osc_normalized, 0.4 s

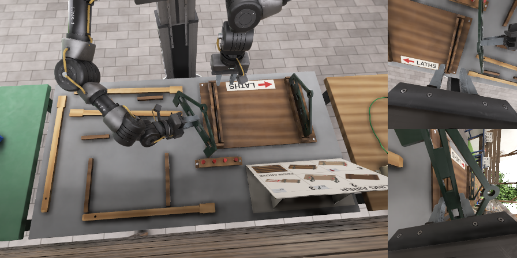R 497 -55 116, -23 87 -45, -15 42 89, 34. L 440 68 277, 0 1 -100, -16 -99 -1, 36. Base. Camera 828 -149 920, -35 10 -93, 23 97 2

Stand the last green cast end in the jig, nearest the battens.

[-0.202, 0.331, 0.082, 0.418, 0.086, -0.401, 1.00, -0.001, -0.012, 0.000, 0.000, 0.000, 0.000, 0.35, 0.000, 0.000, 0.000]
